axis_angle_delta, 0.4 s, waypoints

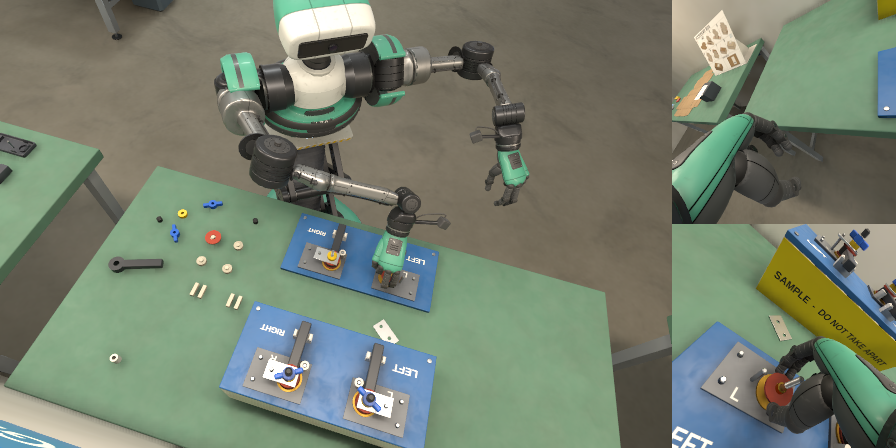R 583 58 46, 3 0 -100, 83 -56 2, 37, tips 15 19 124, 24 71 126, 6 72 125, -10 43 56, -22 42 51. L 479 399 151, 1 -1 -100, -100 -10 -1, 36, tips 15 -21 125, 24 -72 125, 6 -72 125, -10 -40 66, -21 -39 59. Base. Camera 920 -288 990, -47 23 -85, 32 95 8

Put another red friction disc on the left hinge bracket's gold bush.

right position: 0.0 0.0 -1.0; rotation: -0.99 -0.04 -0.13 0.3; gripper: 2.2; thumb: 0.0 1.2 -0.2; index: -0.1 -0.7 -0.1; middle: 0.0 -0.5 -0.1; ring: 0.0 0.0 0.0; little: 0.0 0.0 0.0
left position: 0.0 0.0 0.0; rotation: 0.20 -0.46 -0.86 0.3; gripper: 3.6; thumb: 0.0 0.0 0.0; index: 0.1 0.0 0.0; middle: 0.0 0.1 0.0; ring: 0.0 0.0 -0.1; little: 0.0 0.0 0.0
base: 0.0 0.0 0.1
